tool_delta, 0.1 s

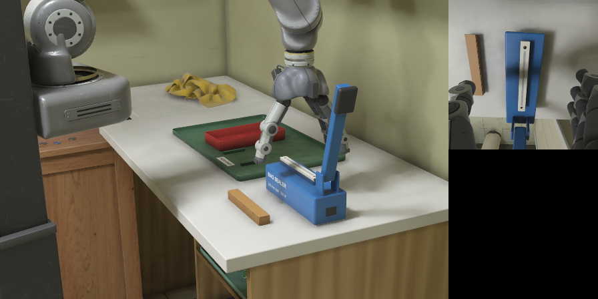R 143 467 1388, 0 100 0, 92 0 39, 152, tips 0 -90 177, 30 91 178, 0 89 179, -30 91 178. Camera 590, -1 32 95, 100 3 0

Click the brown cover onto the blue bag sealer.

R499491500500500500491t500509499i500488500m500489499r500488500
